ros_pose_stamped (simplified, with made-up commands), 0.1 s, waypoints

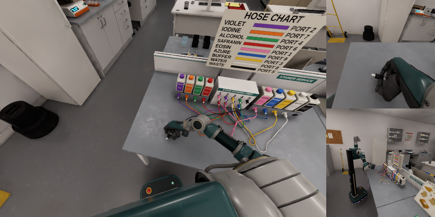R 352 -120 845, -25 38 -89, 85 53 -1, 1, tips 17 34 106, 19 57 107, 7 44 66, -10 41 59, -21 40 54. Base. Head -15 56. Camera 120 -23 1515, 54 -14 -83, -26 -97 0
pose: {position: {x: 0.3518, y: -0.1197, z: 0.8446}, orientation: {x: -0.474, y: -0.849, z: -0.109, w: 0.207}}
gripper: {position: 0.0012}
thumb: {thumb_x: 0.0173, thumb_y: 0.0344, thumb_z: 0.1058}
index: {index_x: 0.0185, index_y: 0.0574, index_z: 0.1071}
middle: {middle_x: 0.0066, middle_y: 0.0438, middle_z: 0.0663}
ring: {ring_x: -0.0096, ring_y: 0.0406, ring_z: 0.0592}
little: {little_x: -0.0211, little_y: 0.0401, little_z: 0.0537}
base: {forward: 0.0000, left: 0.0000, turn_left: 0.000}
head: {pan: -0.262, tilt: 0.978}

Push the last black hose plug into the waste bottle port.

pose: {position: {x: 0.3508, y: -0.1197, z: 0.8692}, orientation: {x: -0.473, y: -0.849, z: -0.109, w: 0.208}}
gripper: {position: 0.0000}
thumb: {thumb_x: 0.0186, thumb_y: 0.0407, thumb_z: 0.1027}
index: {index_x: 0.0196, index_y: 0.0505, index_z: 0.1041}
middle: {middle_x: 0.0066, middle_y: 0.0448, middle_z: 0.0633}
ring: {ring_x: -0.0096, ring_y: 0.0417, ring_z: 0.0570}
little: {little_x: -0.0207, little_y: 0.0403, little_z: 0.0523}
base: {forward: 0.0000, left: 0.0001, turn_left: 0.001}
head: {pan: -0.266, tilt: 0.977}
